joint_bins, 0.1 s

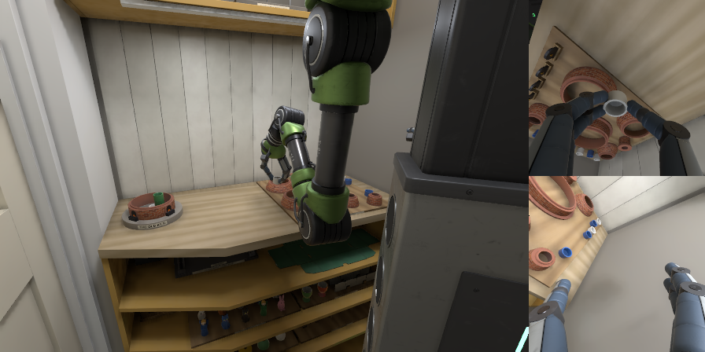R joints -26 5 135 10 -108 18, 532 12 1048, 86 38 -35, 42 -12 90, 126, tips 0 -75 146, 12 74 147, -12 74 147. L joints 35 -3 137 -19 -97 -139, 382 445 944, 22 -5 -97, 17 98 -1, 25, tips 0 21 145, 12 -20 146, -12 -22 147. Torso joints 585. Base. Camera -436 171 1239, 88 35 -32, 37 -93 0

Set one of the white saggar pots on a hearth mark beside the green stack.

128 128 128 128 128 128 255 128 128 128 128 128 128 128 128 128 141 134 124 128 125 126 20 128 128 128 128 128 128 128 128 128 128 128 128 128
